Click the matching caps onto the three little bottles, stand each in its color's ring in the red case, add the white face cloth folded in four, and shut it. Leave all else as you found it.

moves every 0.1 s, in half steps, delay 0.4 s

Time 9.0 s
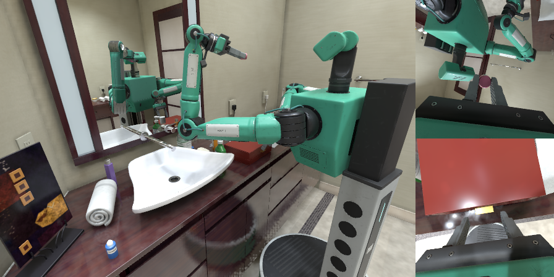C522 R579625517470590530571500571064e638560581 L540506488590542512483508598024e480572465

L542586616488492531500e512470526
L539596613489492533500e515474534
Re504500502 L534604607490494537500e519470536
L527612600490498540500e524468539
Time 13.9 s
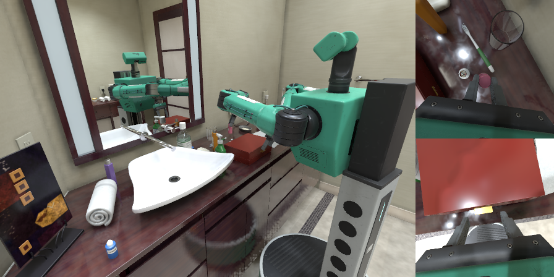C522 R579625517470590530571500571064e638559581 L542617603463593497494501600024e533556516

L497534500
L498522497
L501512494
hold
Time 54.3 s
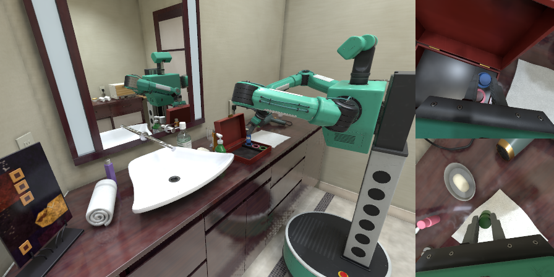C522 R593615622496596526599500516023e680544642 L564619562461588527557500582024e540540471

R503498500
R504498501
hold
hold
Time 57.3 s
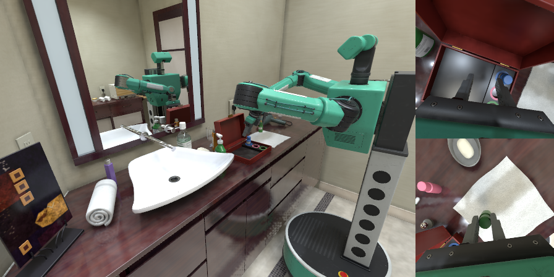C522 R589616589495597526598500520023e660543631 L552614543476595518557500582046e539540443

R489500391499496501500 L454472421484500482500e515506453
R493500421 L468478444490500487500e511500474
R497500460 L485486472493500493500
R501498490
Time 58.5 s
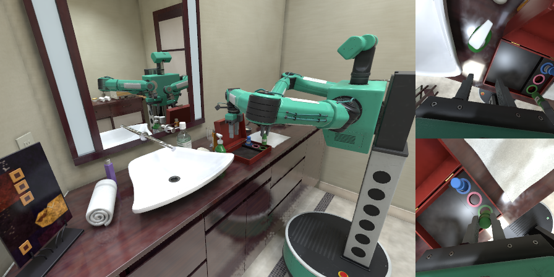C522 R583617545493597525596500527023e636544607 L533603511501600500558500582046e545543419

hold
R501516501
R499534504
R499536504
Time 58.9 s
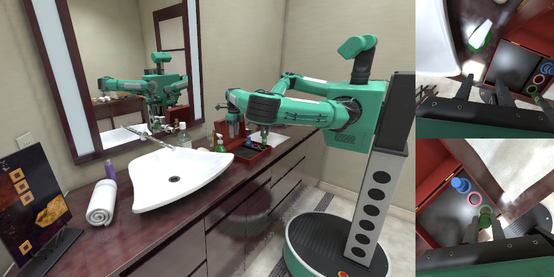C522 R583617545493597525596500527023e636544607 L533603511501600500558500582046e545543419

R501528501
R503524500
R504522499
R503514500
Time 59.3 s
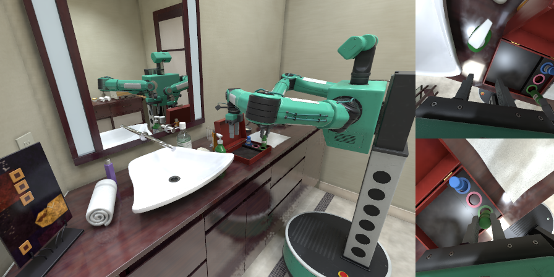C522 R582622545494597525596499527023e635548607 L533603511501600500558500582046e545543419

hold
hold
hold
hold
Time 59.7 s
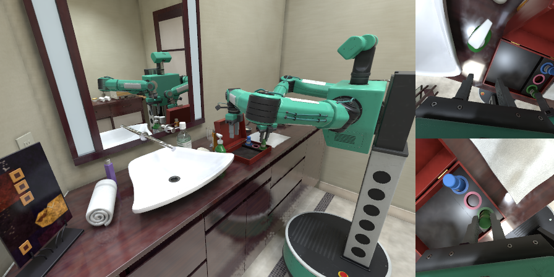C522 R582628545493597525596500527023e635550607 L533603511501600500558500582046e545543419

hold
R504498501
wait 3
R503496500500500500523
hold
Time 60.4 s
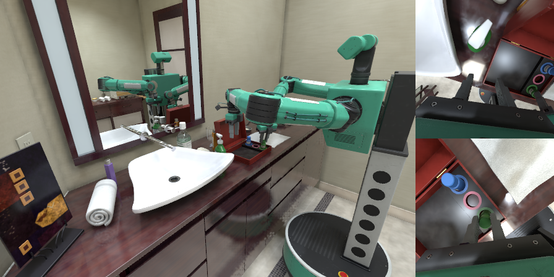C522 R582628545493597525596500527023e635550607 L533603511501600500558500582046e545543419

R503496500
hold
hold
R503492500
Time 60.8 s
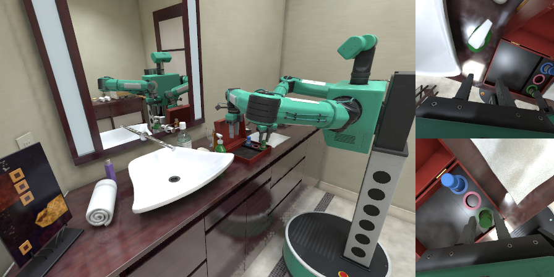C522 R582628545493597525596500527046e635550607 L533603511501600500558500582046e545543419

R503466500
R504438507500498500500
R509428537496488499500
R511432572493476496500
R516452602491476494500
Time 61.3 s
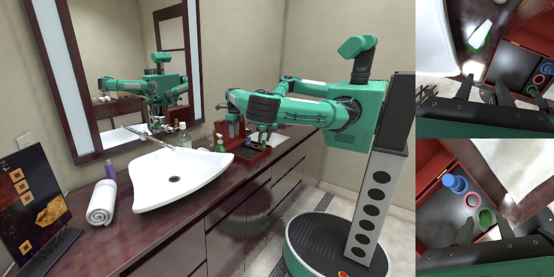C522 R582625545493597525596500527046e635548607 L533603511501600500558500582046e545543419

R514468617493482496500
R507476622493482496500e576498568
R496478622494480494500
R475478618494478494500
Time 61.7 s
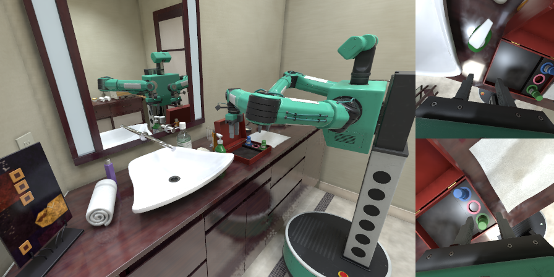C522 R584611559493598520592499539046e647543619 L533603511501600500558500582046e545543419

R452478612494478494500
R429478599496478496500
R412480582494476497500
R399492569493476496500
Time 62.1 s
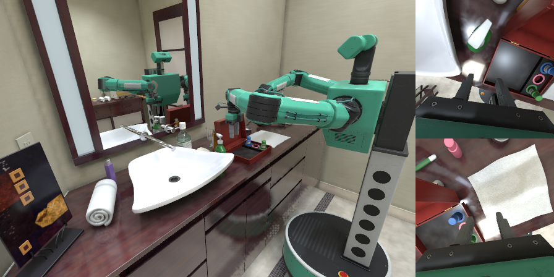C522 R582607586494599513585498553046e661543632 L533603511501600500558500582046e545543419

R398510562493476496500
R413546549493474496500
R435578538494472497500
R464584520496478499500
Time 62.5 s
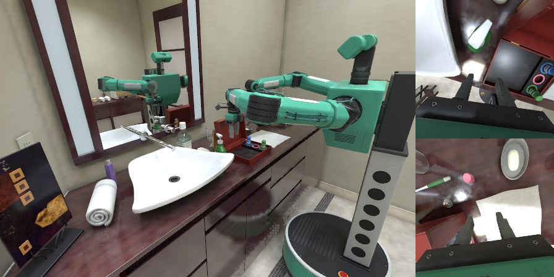C522 R564603605496600506574498567046e655547628 L533603511501600500558500582046e545543419

R489568506499486499500
R500538497500492500500
R503510497
hold
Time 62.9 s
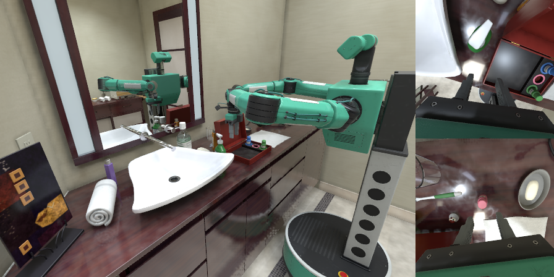C522 R549617614500600500561500579046e643558618 L533603511501600500558500582046e545543419

hold
R497524500
R493546502500502500500
R494548500
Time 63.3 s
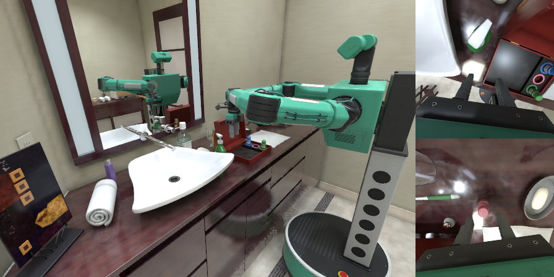C522 R549622613500600500558500582046e642561618 L533603511501600500558500582046e545543419

R500532500
R504516501
hold
R504498499
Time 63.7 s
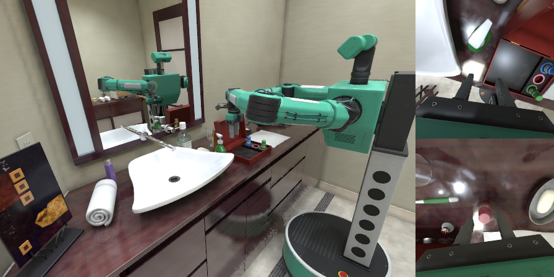C522 R547630613500600500558500581046e640565615 L533603511501600500558500582046e545543419

hold
R503498500500500500460
R503498500500500500460
R503498500500500500460
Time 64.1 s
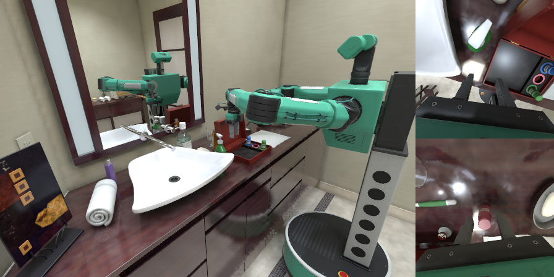C522 R547632614500600500558500581046e640566615 L533603511501600500558500582046e545543419

hold
R503492500
R504460499
R507424498
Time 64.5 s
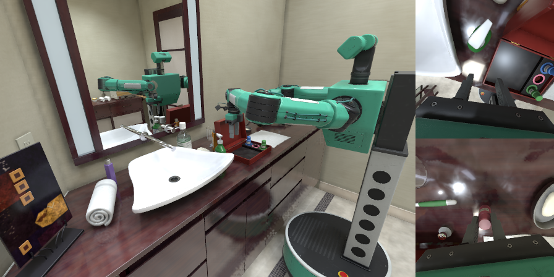C522 R547632614500600500558500581024e640566615 L533603511501600500558500582046e545543419

R515392496
R531384485500498500500
R566410464
R600446443e570456560
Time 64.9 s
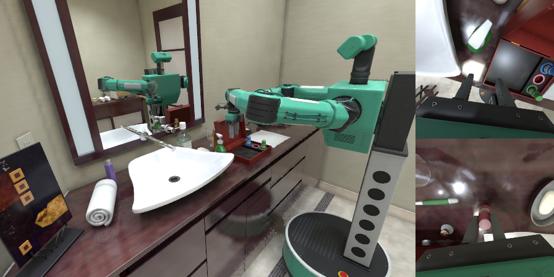C522 R547624613500600500558500581024e641562616 L533603511501600500558500582046e545543419

R615476431e570472557
R611492418e560488544 L503496500
R585500398e523494517
R554502379497498497500e487496490
